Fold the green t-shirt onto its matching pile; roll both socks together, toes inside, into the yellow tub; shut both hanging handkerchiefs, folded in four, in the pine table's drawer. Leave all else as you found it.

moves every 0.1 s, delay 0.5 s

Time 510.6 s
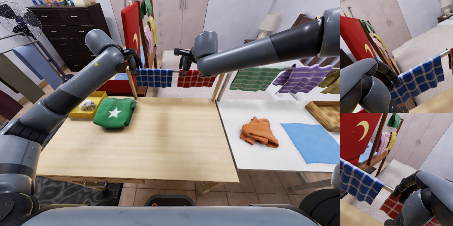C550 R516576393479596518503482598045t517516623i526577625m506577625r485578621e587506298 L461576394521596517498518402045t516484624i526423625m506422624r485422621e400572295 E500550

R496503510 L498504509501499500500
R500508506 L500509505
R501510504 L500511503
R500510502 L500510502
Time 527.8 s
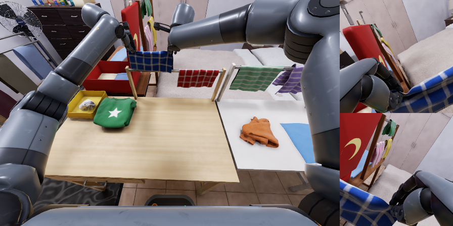C550 R502563417480596522509480598000t516543622i524556625m506557624r487550619e563511309 L453563419522596520500520402000t517457621i524445624m506445623r487445619e413559308 E500550

R501497483e508489491 L500496483
R501500482r500499500e508489491 L500500482r500501500
R502502481e510491491 L500502481
R501505479500499500500r500499499 L501505479500500500500r500501500
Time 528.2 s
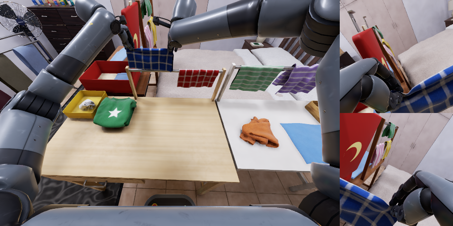C550 R502558412480596522509479597000t516543622i524555625m506556624r487549619e567506306 L453558414522596520500521402000t517457621i524445624m506445623r487446619e410558307 E500550

R501507477r500499499 L501507477501501500500
R501509476r500499500 L501509476r500501500
R501510477501500500500 L501510477
R501512479 L501511479r500501500
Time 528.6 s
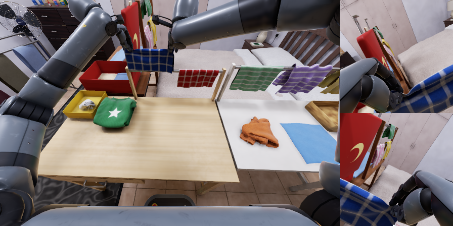C550 R503556404480596522509479597000t516543622i524555625m506556624r487548619e571502302 L453557407521596520500521402000t517457621i524445624m506445623r487447619e405560303 E500550

R501513481500499500500r500499500e508498495 L501513481500501500500
R501515483 L501515482r500501500
R501516484500499500500 L501517483
R501520484r500499500 L501521484500501500500r500501500
